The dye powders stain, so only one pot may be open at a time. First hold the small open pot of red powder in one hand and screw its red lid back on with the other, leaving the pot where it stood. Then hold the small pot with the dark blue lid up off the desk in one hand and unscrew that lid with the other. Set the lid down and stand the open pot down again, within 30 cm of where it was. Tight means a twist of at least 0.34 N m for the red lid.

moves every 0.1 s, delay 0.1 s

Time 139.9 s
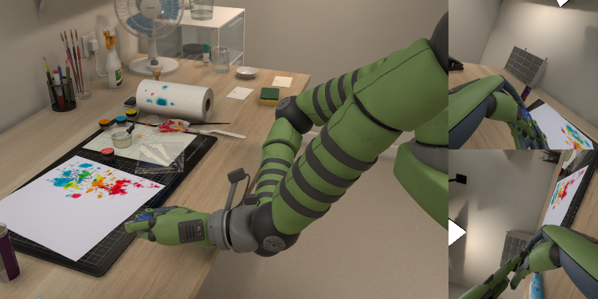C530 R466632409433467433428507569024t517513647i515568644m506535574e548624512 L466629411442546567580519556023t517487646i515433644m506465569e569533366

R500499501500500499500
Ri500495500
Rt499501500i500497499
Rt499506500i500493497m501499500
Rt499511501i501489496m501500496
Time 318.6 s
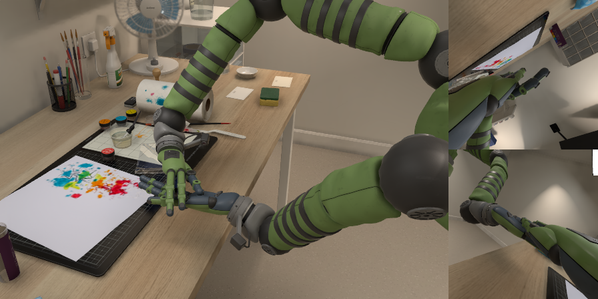C530 R477651444508583445504445417031t562622584i527663611m504672620e528549510 L478612440451415521574447460032t563378585i527336611m504325618e563576367

R501505500i499493507m499496505 Li499505506m500507507
Rm499498502 L502498499i500505505m500503503
Rm499499502 Lm500501501
Ri499498502m499500501 Li500504504
R502508501i499499501m499501500 L501497499i500504503m501500499
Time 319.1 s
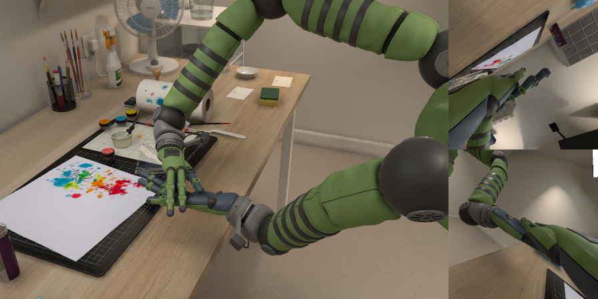C530 R477651443507583445505445417027t562622584i527657618m504671622e529548510 L478612439451415520575447459027t563378585i526341617m503330623e563577367

R503510501i500500501m499501499 L500496499i500502502m501503502
R503513501501501498500i500501500 L500494499i500501501m501501501
R504514501502501498500i500501499m500500501 L499492499500500499500m501500500
R504515502i499500500 L499489500i501500500
R504517502502501498500i500499501 L498487500501500499500m500499499
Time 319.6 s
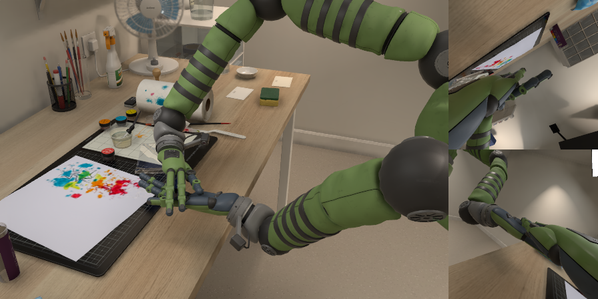C530 R477652443508583445504445417032t562622584i527662613m504676617e528549510 L477612439450416520574446459029t563378585i527339614m505328621e563576367

R504517501502501498500m500498502 L498486500i500501501
hold
Rm500497504
Ri499496506m500494507 Li500503504
Ri499495506m500493508 Li500504505
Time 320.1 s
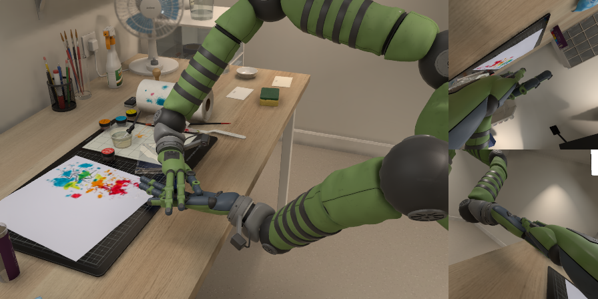C530 R477653444508583445503445417035t562622584i528665609m504678614e528549510 L477612439449417521573445459032t563378585i527337610m505324616e563576366

Ri499494508m500494508 Lm499504505
Ri499492510m500494506
R505515501i499493508 Li499505506m499504506
Ri499492509m499496505 Lm499504505
Ri499492509m499497504 Li499505506m499505506
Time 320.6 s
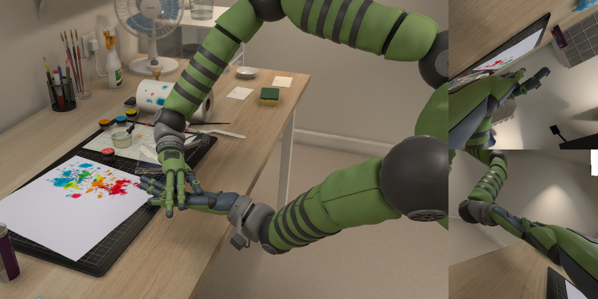C530 R477652443508583445503445417031t562622584i527664610m505672621e528549510 L477612440449416520573445459032t563378585i527337612m504323616e563576367

Lm500508509
Ri499494506m499496505 Lm500510511
Rm500496504 Li500502503m500506506
Ri499496505 Li500501502m500511510
Ri499496504m500496504 Lm500505504
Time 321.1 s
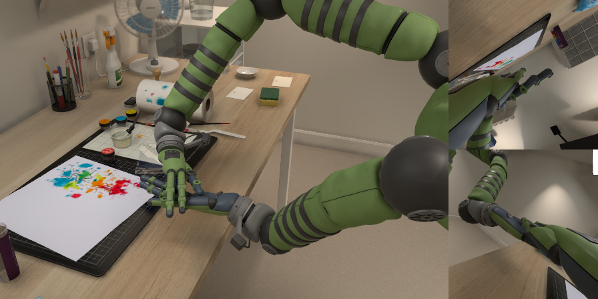C530 R477652443508584446503446416030t562622584i527659615m504674619e528548509 L477613440449417521573445459030t563378585i527339614m504326619e563576367

Ri499497504 Li500501502m500509507
Ri499496504 Li500501502m500500499
Ri499496505 Lm500499499
Ri499496505 Lm500497497
Rm499495506 Li500505506
